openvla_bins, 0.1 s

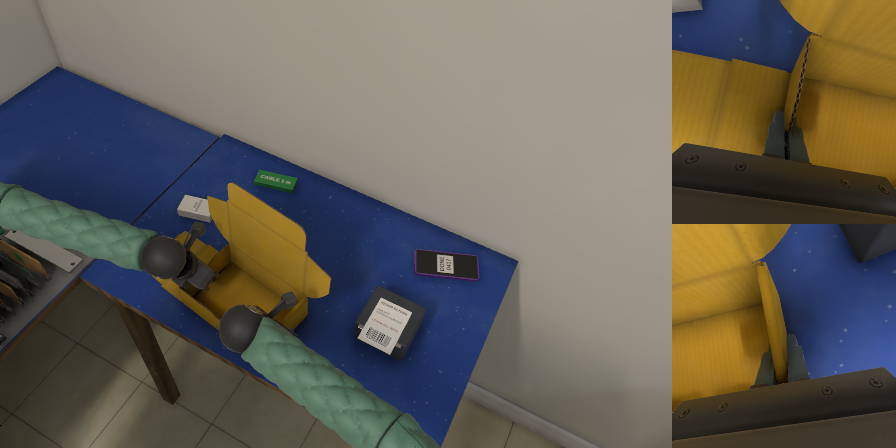R -113 234 1245, 29 19 94, 79 50 -35, 9. L -295 121 1340, 25 26 93, 79 50 -35, 2. Base. Camera 1154, 5 -62 -78

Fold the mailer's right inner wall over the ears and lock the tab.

128 128 128 128 128 128 14 128 128 128 128 128 128 0 128 128 128
